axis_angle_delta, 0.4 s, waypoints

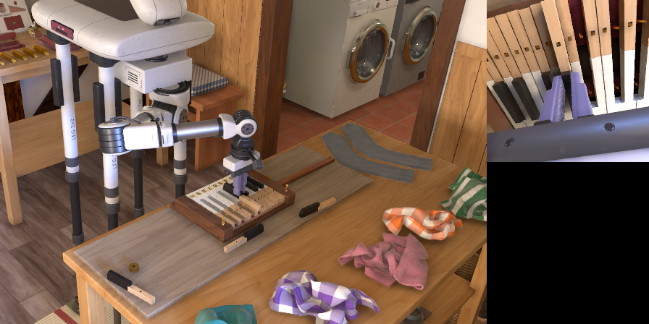R 608 -25 82, 0 0 -100, 0 -100 0, 10. Base. Camera 1625 -1131 1043, -58 64 -50, 71 70 7

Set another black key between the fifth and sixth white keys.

position: 0.0 0.0 -1.3; gripper: 0.7
base: 0.0 0.0 0.0
